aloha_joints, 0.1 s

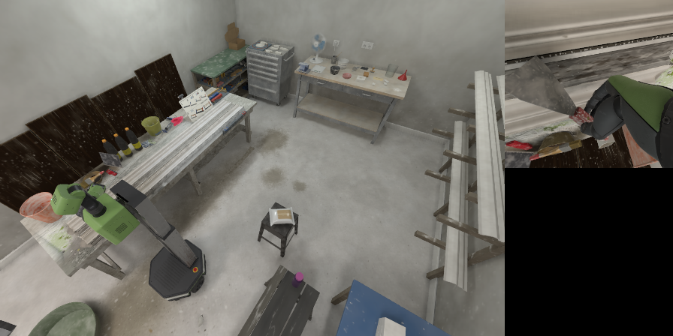R joints -40 53 66 -47 -12, 35 -722 810, -53 -83 -17, 50 -15 -85, 16, tips 13 31 124, 21 61 125, 4 64 125, -12 55 120. Torso joints 798. Base. Camera 44 1000 2388, -53 -37 -76, -54 84 -4
[-0.698, 0.920, 1.157, -0.827, -0.216, 0.16, 0.013, 0.031, 0.124, 0.021, 0.061, 0.125, 0.004, 0.064, 0.125, -0.012, 0.055, 0.120, 0.798, 0.000, 0.000, 0.000]

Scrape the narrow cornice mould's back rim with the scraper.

[-0.859, 1.014, 1.318, -0.903, -0.085, 0.01, 0.020, 0.054, 0.116, 0.021, 0.052, 0.122, 0.005, 0.053, 0.120, -0.012, 0.056, 0.120, 0.798, 0.000, 0.000, 0.000]
